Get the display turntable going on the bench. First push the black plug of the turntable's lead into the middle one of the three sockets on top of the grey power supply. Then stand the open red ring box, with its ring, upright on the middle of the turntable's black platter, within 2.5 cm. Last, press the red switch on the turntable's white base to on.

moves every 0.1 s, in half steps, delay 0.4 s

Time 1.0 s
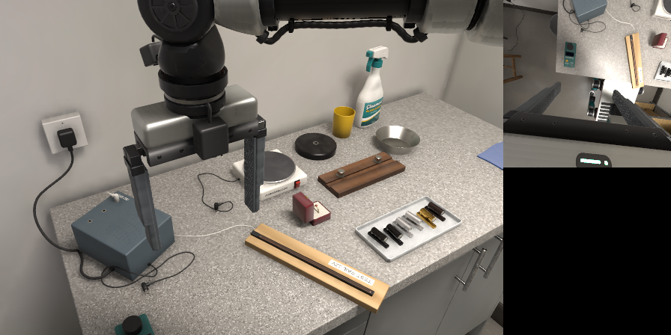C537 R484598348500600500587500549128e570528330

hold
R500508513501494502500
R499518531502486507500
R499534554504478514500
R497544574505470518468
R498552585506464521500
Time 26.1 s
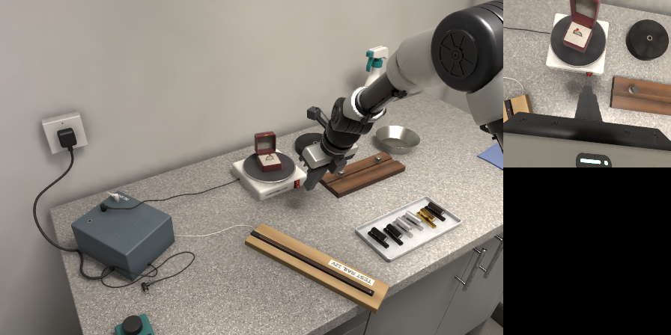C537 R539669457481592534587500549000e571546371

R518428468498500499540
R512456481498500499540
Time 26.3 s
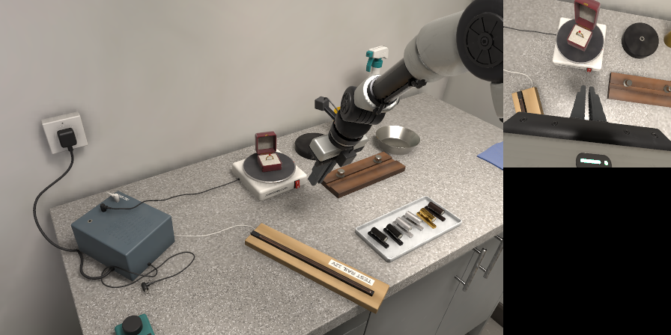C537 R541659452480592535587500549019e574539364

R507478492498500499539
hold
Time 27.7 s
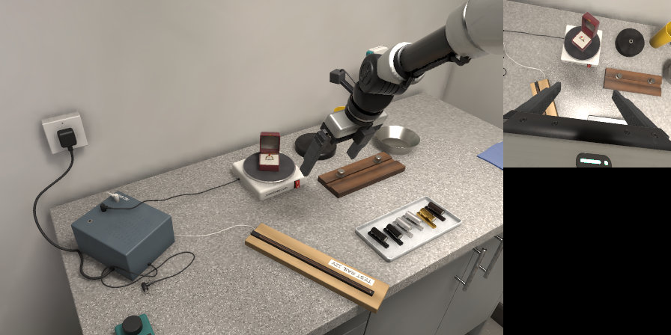C537 R545643445480592533587500549128e581530350

hold
hold
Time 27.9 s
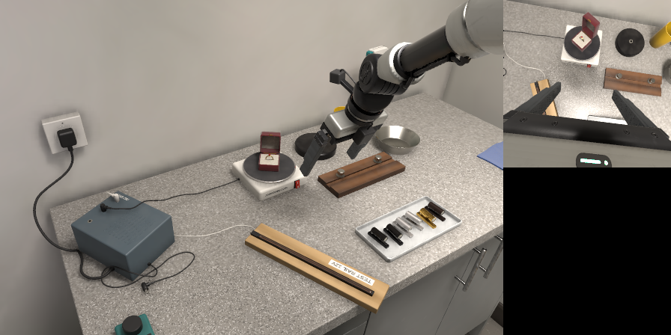C537 R545643445480592533587500549128e581530350

hold
hold
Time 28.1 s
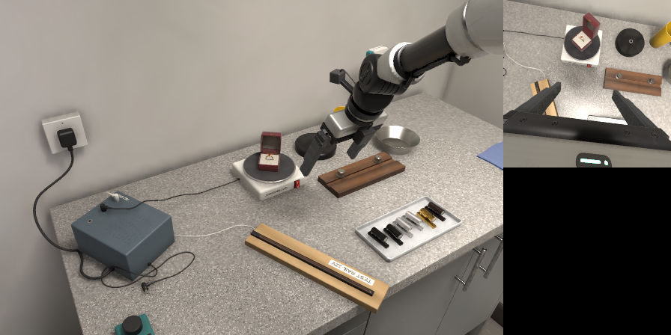C537 R545643445480592533587500549128e581530350

hold
hold
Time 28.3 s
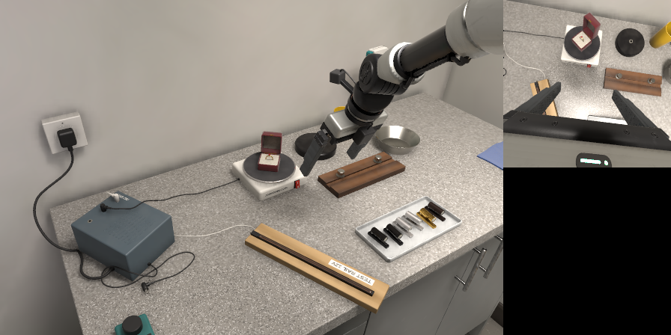C537 R545643445480592533587500549128e581530350

hold
hold
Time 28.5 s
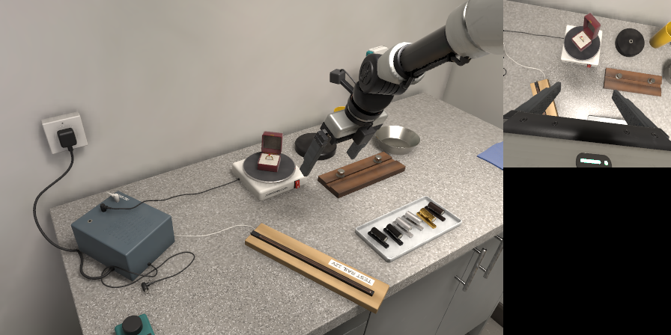C537 R545643445480592533587500549128e581530350

hold
hold
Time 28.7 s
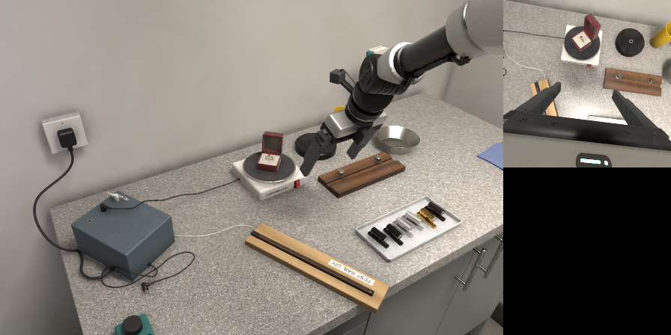C537 R545643445480592533587500549128e581530350

hold
hold
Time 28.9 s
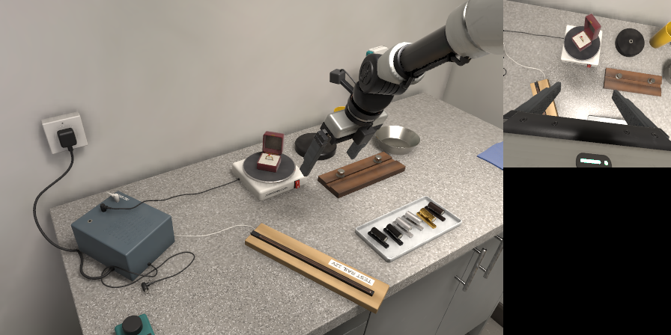C537 R545643445480592534587500549128e581530350

hold
hold
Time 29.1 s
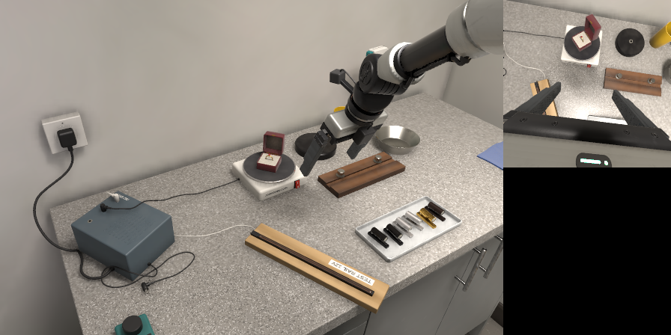C537 R545643445480592533587500549128e581530350

hold
hold
